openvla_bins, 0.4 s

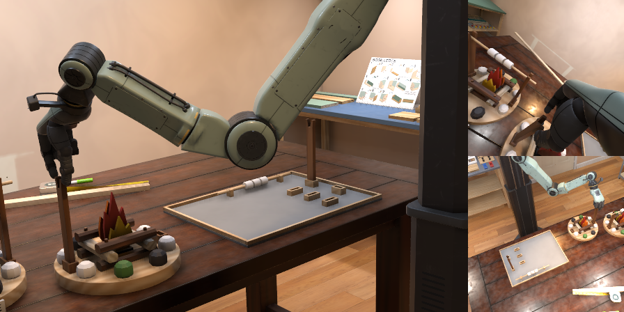R -360 37 1336, 4 96 26, -60 -19 78, 27, tips 20 24 148, 20 88 150, 8 53 89, -14 48 80. Base. Camera 1504, -5 -97 -25

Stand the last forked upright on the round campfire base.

165 99 161 128 129 129 59 128 128 128 128 128 128 128 128 128 128 128 128 128 128 128
